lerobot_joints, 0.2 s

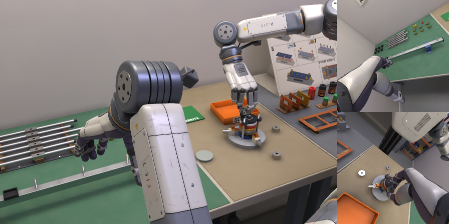R joints 103 20 -113 66 -38 95 62, 534 -98 95, 1 1 -100, -93 36 0, 17, tips 16 31 124, 24 63 125, 6 61 125, -10 40 60, -21 39 54. L joints 22 78 18 116 80 -97 21, 439 446 241, 0 0 -100, -100 0 0, 96, tips 15 12 123, 21 -106 124, 4 -106 125, -13 -107 122, -28 -104 102. Torso joints 633. Base. Camera -7 771 665, 61 -62 -50, -72 -70 -1
{"right_j1.pos": 103.1, "right_j2.pos": 19.6, "right_j3.pos": -113.0, "right_j4.pos": 66.3, "right_j5.pos": -38.2, "right_j6.pos": 95.5, "right_j7.pos": 61.7, "right_grip.pos": 17, "right_thumb_x.pos": 15.8, "right_thumb_y.pos": 30.6, "right_thumb_z.pos": 123.9, "right_index_x.pos": 23.5, "right_index_y.pos": 63.2, "right_index_z.pos": 125.1, "right_middle_x.pos": 6.3, "right_middle_y.pos": 61.3, "right_middle_z.pos": 125.1, "right_ring_x.pos": -9.5, "right_ring_y.pos": 39.5, "right_ring_z.pos": 60.0, "right_little_x.pos": -20.9, "right_little_y.pos": 39.4, "right_little_z.pos": 54.4, "left_j1.pos": 21.6, "left_j2.pos": 77.5, "left_j3.pos": 17.7, "left_j4.pos": 115.6, "left_j5.pos": 79.9, "left_j6.pos": -96.9, "left_j7.pos": 21.4, "left_grip.pos": 100, "left_thumb_x.pos": 15.0, "left_thumb_y.pos": 12.0, "left_thumb_z.pos": 123.1, "left_index_x.pos": 21.1, "left_index_y.pos": -105.7, "left_index_z.pos": 124.2, "left_middle_x.pos": 4.0, "left_middle_y.pos": -106.2, "left_middle_z.pos": 125.3, "left_ring_x.pos": -12.5, "left_ring_y.pos": -106.9, "left_ring_z.pos": 121.5, "left_little_x.pos": -28.1, "left_little_y.pos": -104.4, "left_little_z.pos": 102.2, "t1.pos": 633.4, "forward.pos": 0.0, "left.pos": 0.0, "turn_left.pos": 0.0}

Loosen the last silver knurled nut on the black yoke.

{"right_j1.pos": 102.6, "right_j2.pos": 12.7, "right_j3.pos": -113.1, "right_j4.pos": 62.3, "right_j5.pos": -46.3, "right_j6.pos": 107.6, "right_j7.pos": 39.5, "right_grip.pos": 2, "right_thumb_x.pos": 16.4, "right_thumb_y.pos": 43.5, "right_thumb_z.pos": 120.1, "right_index_x.pos": 22.6, "right_index_y.pos": 56.7, "right_index_z.pos": 123.2, "right_middle_x.pos": 6.1, "right_middle_y.pos": 54.3, "right_middle_z.pos": 122.2, "right_ring_x.pos": -9.5, "right_ring_y.pos": 40.5, "right_ring_z.pos": 57.0, "right_little_x.pos": -20.9, "right_little_y.pos": 40.4, "right_little_z.pos": 52.4, "left_j1.pos": 21.7, "left_j2.pos": 77.6, "left_j3.pos": 17.7, "left_j4.pos": 115.7, "left_j5.pos": 80.0, "left_j6.pos": -96.9, "left_j7.pos": 21.5, "left_grip.pos": 100, "left_thumb_x.pos": 15.0, "left_thumb_y.pos": 12.0, "left_thumb_z.pos": 123.1, "left_index_x.pos": 21.1, "left_index_y.pos": -105.6, "left_index_z.pos": 124.2, "left_middle_x.pos": 3.9, "left_middle_y.pos": -106.2, "left_middle_z.pos": 125.3, "left_ring_x.pos": -12.6, "left_ring_y.pos": -106.9, "left_ring_z.pos": 121.5, "left_little_x.pos": -28.2, "left_little_y.pos": -104.4, "left_little_z.pos": 102.2, "t1.pos": 633.3, "forward.pos": -0.1, "left.pos": -0.2, "turn_left.pos": 0.0}
